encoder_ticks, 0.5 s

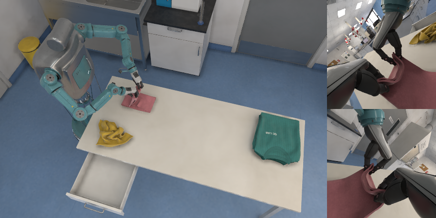R joints 60 25 -65 97 36 -58 31, 548 -21 957, 15 11 -98, 80 57 19, 1, tips 14 34 126, 21 51 125, 4 50 126. L joints 76 36 -86 99 43 -45 43, 553 63 957, 15 -12 -98, -81 56 -19, 0, tips 16 -35 126, 21 -51 126, 2 -51 125. Torso joints 349. Base. Camera 1157 -1057 2678, -18 49 -85, 95 30 -3
2726,2334,1313,3154,2460,1385,2397,1,14,34,126,21,51,125,4,50,126,2911,2452,1066,3173,2541,1540,2533,0,16,-35,126,21,-51,126,2,-51,125,349,0,0,2048

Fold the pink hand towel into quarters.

2785,2224,1291,2873,2576,1401,2257,0,20,76,106,19,28,113,5,35,118,2939,2315,1031,2887,2735,1545,2342,0,20,-75,106,18,-26,113,5,-39,119,349,0,0,2048
